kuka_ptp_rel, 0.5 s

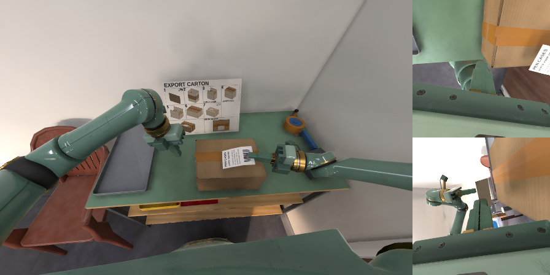R joints 51 80 -89 117 5 36 115, 368 -201 218, 36 92 -16, 0 -18 -98, 0. L joints 64 28 -63 109 114 -118 100, 410 58 224, -5 -25 -97, -22 -94 25, 0. Torso joints 380. Base. Head -7 50. Camera 128 -10 632, 64 -8 -77, -12 -99 0

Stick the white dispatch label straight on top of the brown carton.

R: PTP_REL {A1 2.69, A2 -2.29, A3 -0.97, A4 -0.80, A5 -3.98, A6 -0.34, A7 4.87}
R: GRIP(0.0)
L: PTP_REL {A1 0.17, A2 0.00, A3 0.01, A4 -0.02, A5 0.18, A6 -0.07, A7 0.07}
SET_torso({t1 -1.0})
